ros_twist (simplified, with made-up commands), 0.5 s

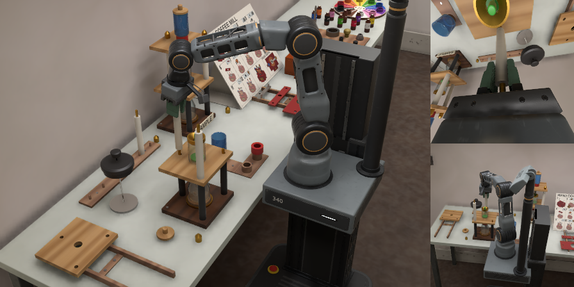R 266 -359 1172, 0 -18 -98, 100 2 0, 21. Base. Camera 1388 480 2006, -70 -44 -57, -52 86 -3

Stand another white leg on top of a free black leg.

twist: {linear: {x: 0.000, y: -0.001, z: -0.047}, angular: {x: 0.00, y: 0.00, z: 0.00}}
gripper: {position: 0.000}
cmd_vel: {linear: {x: 0.000, y: 0.000}, angular: {z: 0.000}}
